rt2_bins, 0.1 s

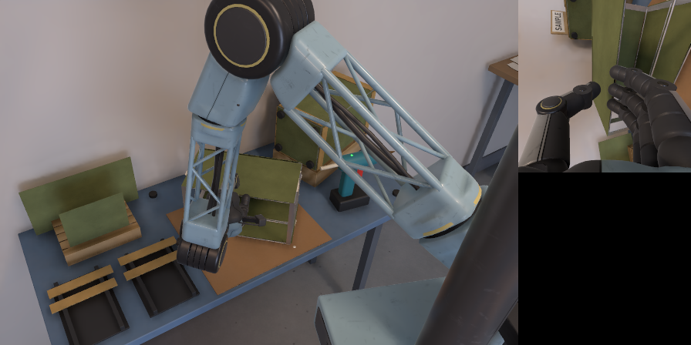R 598 311 188, 88 -34 -33, -31 11 -94, 11, tips 0 -19 175, 30 16 178, 0 16 178, -30 16 178. Base. Camera -243 426 986, 74 -16 -65, -19 -98 3

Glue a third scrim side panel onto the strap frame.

0 122 130 131 128 128 128 235 128 128 128 128 128 128 128 128 128 128 128 128 128 128 128
